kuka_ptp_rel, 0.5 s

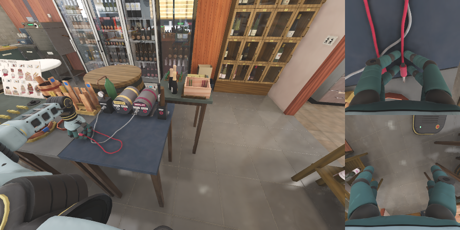R joints 2 129 16 98 -49 99 106, 384 -381 333, 0 0 -100, 0 100 0, 112, tips 19 -66 131, 19 66 131, -19 66 131, -19 -66 131. L joints 119 104 -123 70 -94 83 151, 282 690 15, 0 0 -100, -100 -6 0, 5, tips 19 9 131, 19 -11 131, -19 -13 131, -19 19 131. Torso joints 672. Base. Head 27 40. Camera 127 39 532, 68 35 -64, 45 -89 0

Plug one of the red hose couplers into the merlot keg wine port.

R: PTP_REL {A1 -0.08, A2 0.07, A3 0.06, A4 -0.04, A5 0.04, A6 -0.01, A7 0.01}
L: PTP_REL {A1 0.01, A2 -0.09, A3 -0.09, A4 -0.13, A5 0.08, A6 -0.04, A7 -0.05}
L: GRIP(0.0)
L: SET_thumb({thumb_x -0.1, thumb_y -2.0, thumb_z 0.2})
L: SET_index({index_x 0.0, index_y 6.5, index_z 0.2})
L: SET_middle({middle_x 0.0, middle_y -1.2, middle_z 0.3})
